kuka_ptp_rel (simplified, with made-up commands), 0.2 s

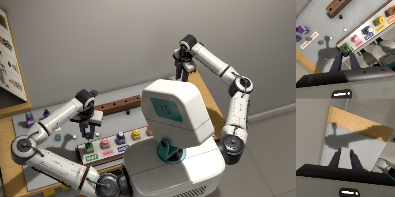R joints 87 39 -77 70 -96 100 111, 569 -289 158, 0 0 -100, -99 -16 0, 36. L joints 110 53 -104 117 -78 87 32, 399 220 172, 0 0 -100, -50 -87 0, 27. Torso joints 353. Base. Camera -544 404 1728, 54 -26 -80, -35 -94 7

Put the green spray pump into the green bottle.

R: PTP_REL {A1 0.00, A2 -0.05, A3 -0.01, A4 -0.10, A5 -0.01, A6 0.00, A7 -0.05}
L: PTP_REL {A1 -0.76, A2 -0.11, A3 -1.37, A4 0.12, A5 -1.25, A6 -1.61, A7 0.03}
L: GRIP(16.8)
